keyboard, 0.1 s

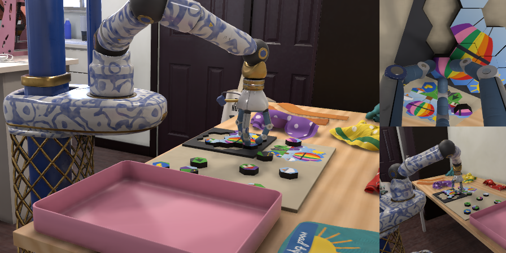R 188 343 1228, 1 100 1, 45 -1 90, 27, tips 0 -21 145, 19 10 145, -19 11 145. Base. Camera 382, 1 24 97, 100 -3 0

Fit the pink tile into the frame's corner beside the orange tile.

> z2 thumb 0 -11 2 index 12 7 4 middle -12 7 4
